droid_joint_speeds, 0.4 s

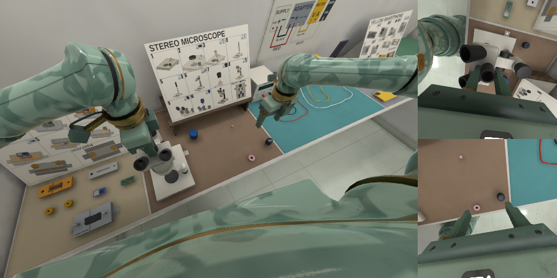R joints 95 71 -103 119 110 -93 68, 399 -338 177, 0 0 -100, 13 -99 0, 77. L joints 85 27 -75 125 136 -133 -119, 351 83 270, 0 2 -100, 99 11 0, 31. Torso joints 335. Base. Camera 132 -19 604, 50 -15 -85, -28 -96 0

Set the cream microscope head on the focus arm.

[0.00, 0.00, 0.00, 0.00, 0.00, 0.00, 0.00, 0.30, 0.00, 0.01, 0.00, 0.01, 0.00, 0.00, 0.00, 0.61, 0.000, 0.000, 0.000, 0.000]
